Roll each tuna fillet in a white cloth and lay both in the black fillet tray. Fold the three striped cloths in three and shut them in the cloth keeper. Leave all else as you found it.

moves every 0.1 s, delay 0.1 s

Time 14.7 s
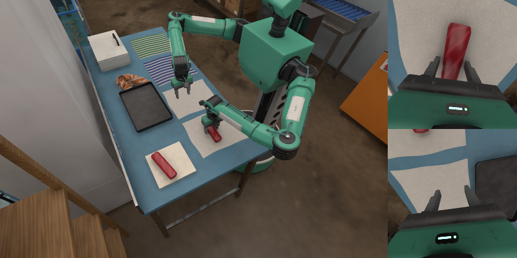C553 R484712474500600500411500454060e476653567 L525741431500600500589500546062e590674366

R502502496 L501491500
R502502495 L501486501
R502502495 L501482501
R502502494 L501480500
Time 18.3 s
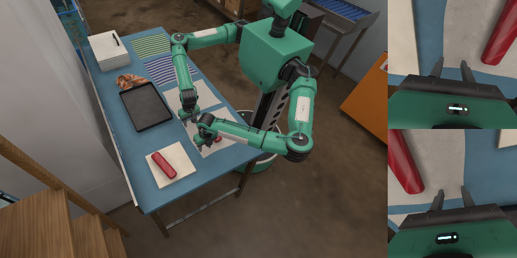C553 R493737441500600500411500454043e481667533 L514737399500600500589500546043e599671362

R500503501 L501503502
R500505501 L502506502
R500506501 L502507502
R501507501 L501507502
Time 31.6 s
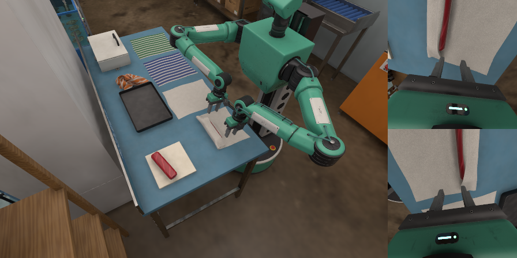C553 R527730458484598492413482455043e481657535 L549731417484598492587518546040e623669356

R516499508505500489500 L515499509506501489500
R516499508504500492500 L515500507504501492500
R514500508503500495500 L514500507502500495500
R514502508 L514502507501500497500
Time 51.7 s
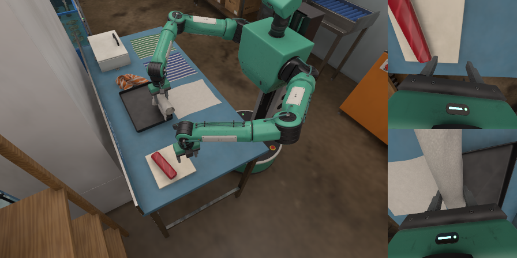C553 R452717469500600500411500454050e477648558 L491723377501600500594499534072e584652370

R465501516 L477501500500502500500e473507516
R467501515 L477502500500502500500
R469501514 L477502500500502501500
R473501512 L478502500500502501500
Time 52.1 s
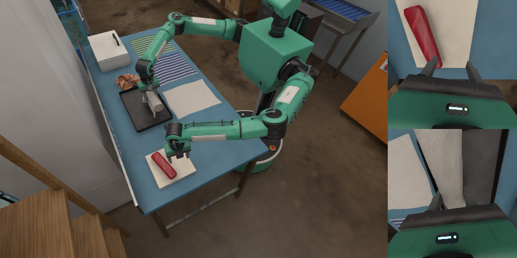C553 R436718476500600500411500454050e476651560 L480724376501600500595499531072e574654376

R478501510 L479501500500503500497
R483502508 L480501500
R488502506 L482502500499502500500
R492504503 L484502500499502501500
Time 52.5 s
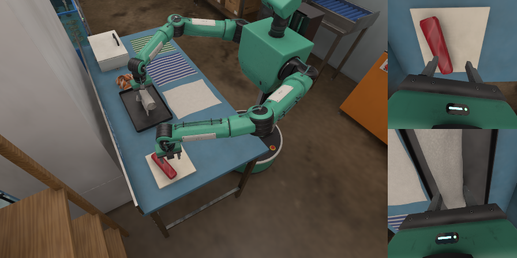C553 R427719480500600500411500454050e476654560 L471725376501600501596499528069e564658383

R495506501 L485500500
R497509501 L488500500500501500500
R498510502 L491501501500501500500
R499508501 L494500501
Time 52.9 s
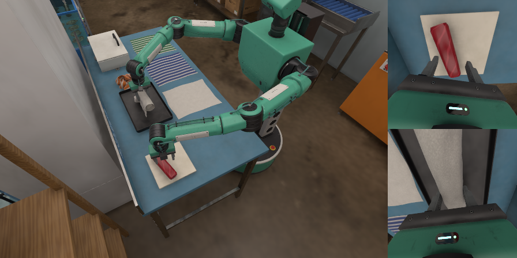C553 R424723481500600500411500454050e476656559 L464726376501600500597499526069e557661391

R500505500 L497499500
R501502500 L500499500
hold
hold
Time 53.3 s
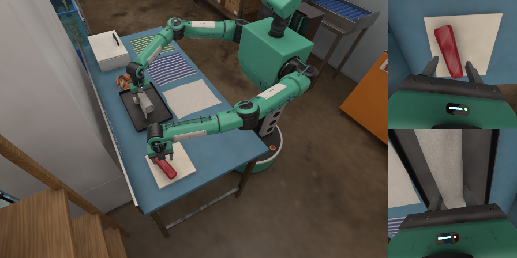C553 R423726481499600500411500454050e476658558 L462726376500600500597500526069e554662394

hold
hold
hold
R502497500 L504499500
R502497499
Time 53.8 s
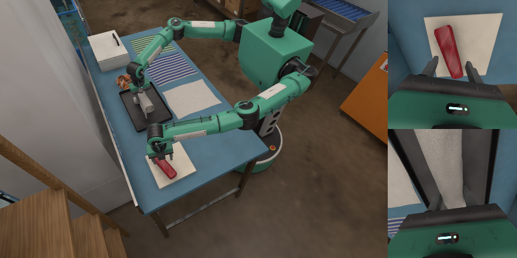C553 R423726481499600500411500454050e476658559 L462726376500600500597500526069e554662394

hold
hold
hold
hold
R503502502
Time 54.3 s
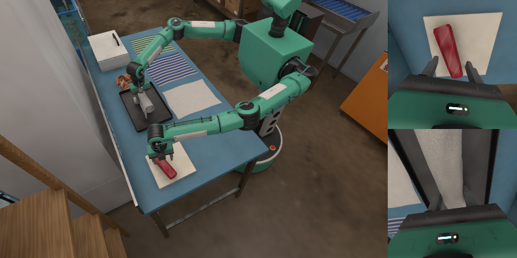C553 R424726481499600500411500454050e476658558 L463726376500600500597500526069e555662394

R505505502e500502498
R506508503e500502499
R505509503
R504510503
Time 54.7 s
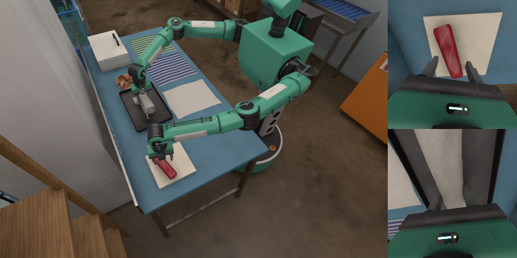C553 R425729482499600500411499454050e476658559 L463726376500600500597500526069e555662394

R503509502
R501506500
R497504498
R494502496
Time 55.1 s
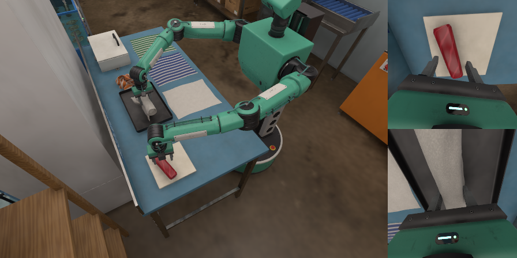C553 R425733482499600500411500454050e475660560 L463726376500600500597500526069e555662394

R492503495
R491502494 L502500501
R491502495 L502502501
R491501495 L502505500
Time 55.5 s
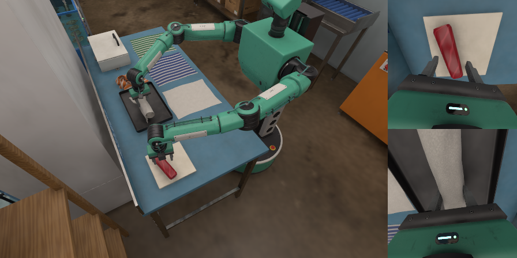C553 R421735480500600500411500454050e476662555 L463726376500600500597500526069e555662394

R491502495 L501507500500501500500
R491502495 L501509501
R491501495 L501509501
R492500496 L501510500
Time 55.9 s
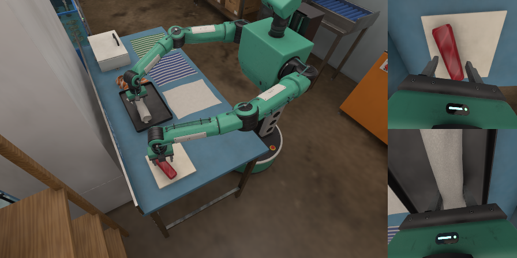C553 R417737477500600500411500454050e477665549 L462730376501600500597499525069e554665394

R494501496 L502511501500500500497
R495501497 L502512501
R496501497 L501510501e494507509
R496500498 L501509501
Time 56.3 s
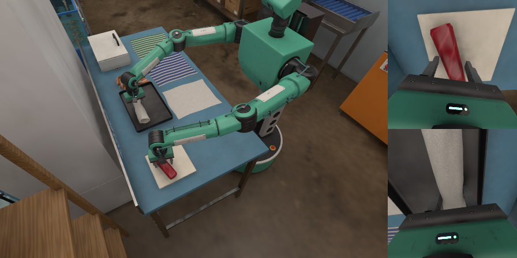C553 R414738475500600500411500454050e478667543 L462735375501600500597499525066e553668395

R497500498 L501507500
R497500499 L502505500
L502503501
L502501501
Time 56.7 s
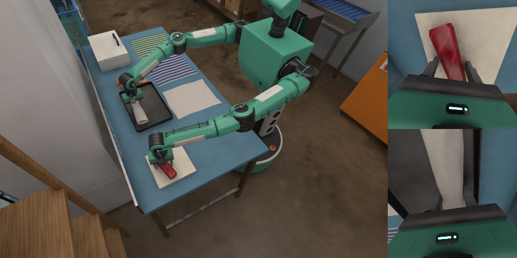C553 R411738475499600500411500454050e479669539 L462739375501600500597499525066e552669397

hold
hold
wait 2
R501500501500500499524 L502499501500500501497
hold
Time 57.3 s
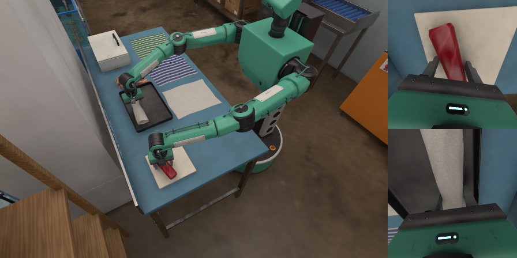C553 R412738475499600500411500454050e479669539 L462739375501600500597499525066e552670397

L502499501500500500497
hold
L503498501500500500497
L503498501
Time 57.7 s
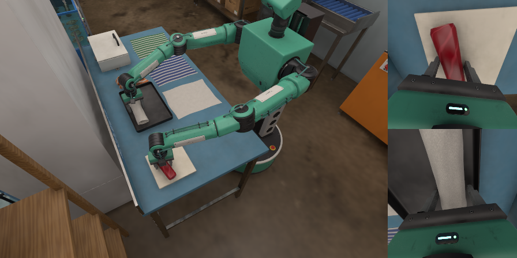C553 R411739474500600500411500454074e479670538 L462739375500600500597500525061e552670397

L502498501500500500497
L502499501
L502499501500500500497
hold
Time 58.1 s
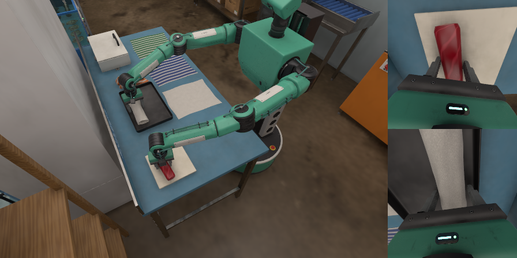C553 R411739475500600500411500454074e479670538 L462739375500600500597500525056e552670397

L502499501500501500497
hold
hold
L502499502500500500497
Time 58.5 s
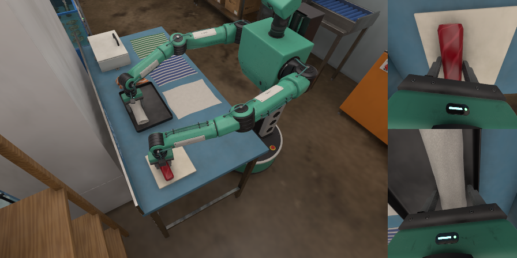C553 R411739475500600500411500454074e479670538 L462739375501600500597499524052e552670397

hold
R503499501 L502499503
hold
L502499502500500501497
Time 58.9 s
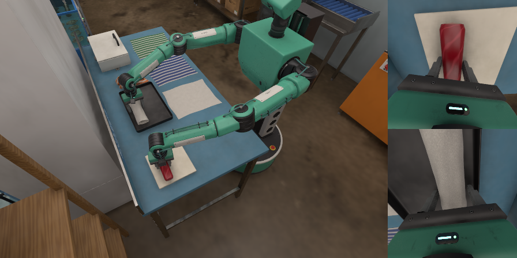C553 R412739474500600500411500454074e479670538 L462739376501600500597499524050e552670397

L503499501500500501496
hold
R502498501
R502495501 L502496501
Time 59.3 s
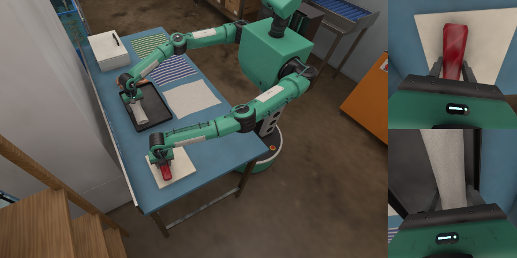C553 R412739475500600500411500454074e479669539 L462739376500600500597500525047e553669396

R502490501 L502493502
R502486502 L503489504
R502483502 L504487505499500500497
R502481502 L504486505499500500508
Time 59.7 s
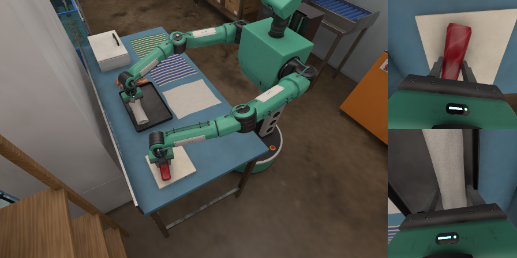C553 R412736475500600500411501454074e479668539 L462737376500600501597500524046e553668395

R503481502 L504487506500500500500
R503483503 L505489507501500500508
R503486503 L505490509
R503490503 L507490513500499500500
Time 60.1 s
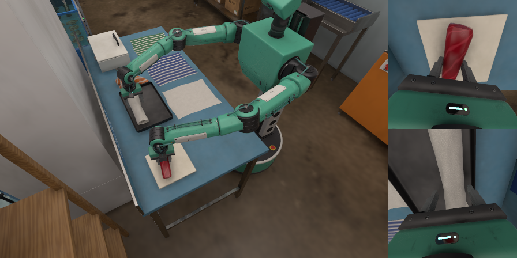C553 R412728475500600500411500454074e478663541 L463733379500600500597500524045e555665393

R504493504500500500497 L508490518e503490496
R505495507 L510491523500499500500
R506497511500500501497 L511491528500499500500
R508497516 L513491532500498500500
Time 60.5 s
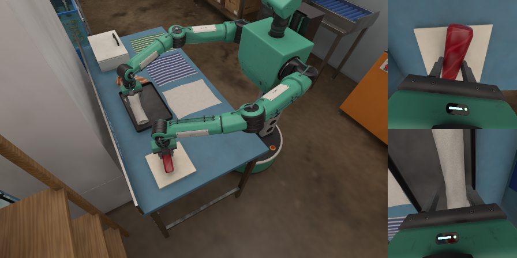C553 R413725477500600500411500454071e478661545 L466729386500600500597500526045e559660389

R510497518499500500497 L514491535500497500500
R511497522 L515492537500497500500
R512497525 L515493540500498499500e501490501
R513497527 L514493541500498499500e498489504
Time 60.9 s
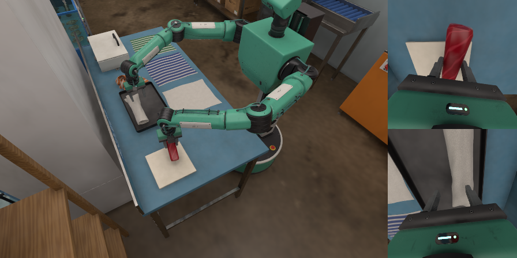C553 R417725484500600500411499454065e476658557 L472727400500600500596500529045e563655385

R514498529500500500497 L514494542501497500500e498493503
R514498530 L514495541501497500500e497494504
R514498531500500499497 L513495540500497500500
R515498532e503495530 L512497540500498500500
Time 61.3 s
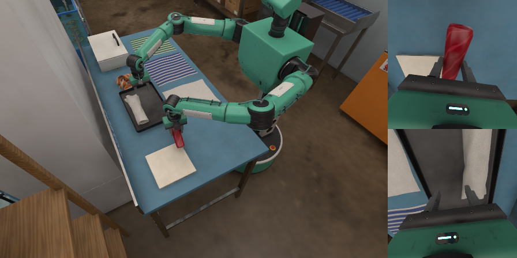C553 R422724496499600499411499454062e476656573 L478725418500600500594500533045e564650386

R515498532501500500497 L510498540500498500500
R514497531 L510499542501498500500
R514498530500500500497 L509499544501497500500e486498515
R514498528 L508501547500497499500e484497519
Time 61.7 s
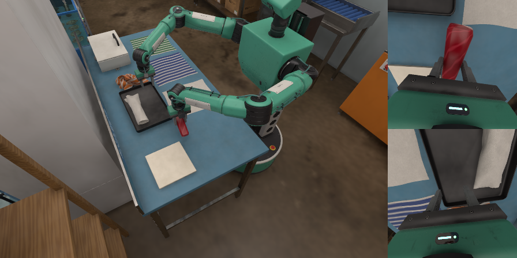C553 R428724510499600500411499454056e478653588 L482725435500600500593500537045e561648389

R513499527500501499497 L508502550500497500500e482497522
R511499524 L508502552500497500500e481499524
R510498521500500500497 L508502552500497500500e481499526
R509498518 L507503550501498500500e481502527
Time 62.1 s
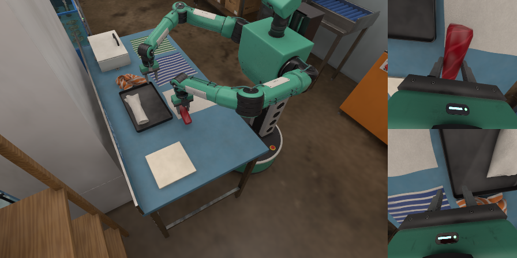C553 R433724522500600500411500455050e482653600 L485726457500600500591500541045e554646398

R508498515500500500497 L507504548501498500500e481504528
R506498510 L506504545500497500500e483504527
R505499506 L505504541e484503528
L505504535500498500500
